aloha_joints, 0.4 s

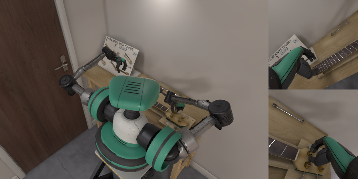R joints 120 22 -117 116 64 -73 109, 467 -15 937, -1 0 -100, 98 -18 -1, 18, tips 15 31 124, 23 64 125, 6 63 126, -10 41 62, -22 41 55. L joints 111 103 -83 114 89 -74 11, 418 463 1080, -1 0 -100, -100 1 1, 33, tips 15 -23 124, 23 -71 125, 6 -71 125, -10 -40 66, -21 -39 60. Torso joints 248. Base. Camera -370 -400 1890, 56 51 -65, 68 -73 0
[1.934, 1.796, -1.446, 1.986, 1.549, -1.297, 0.191, 0.35, 0.015, -0.023, 0.124, 0.023, -0.071, 0.125, 0.006, -0.071, 0.125, -0.010, -0.040, 0.066, -0.021, -0.039, 0.060, 2.094, 0.393, -2.048, 2.017, 1.124, -1.282, 1.909, 0.18, 0.015, 0.031, 0.124, 0.023, 0.064, 0.125, 0.006, 0.063, 0.126, -0.010, 0.041, 0.062, -0.022, 0.041, 0.055, 0.248, 0.000, 0.000, 0.000]

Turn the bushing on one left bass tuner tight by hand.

[1.930, 1.797, -1.451, 1.985, 1.547, -1.292, 0.189, 0.35, 0.015, -0.022, 0.124, 0.024, -0.071, 0.125, 0.006, -0.071, 0.125, -0.010, -0.040, 0.066, -0.021, -0.039, 0.060, 2.142, 0.625, -2.155, 2.052, 1.183, -0.678, 1.004, 0.18, 0.015, 0.031, 0.124, 0.023, 0.063, 0.125, 0.006, 0.063, 0.126, -0.010, 0.041, 0.065, -0.021, 0.039, 0.059, 0.249, 0.000, 0.000, 0.000]
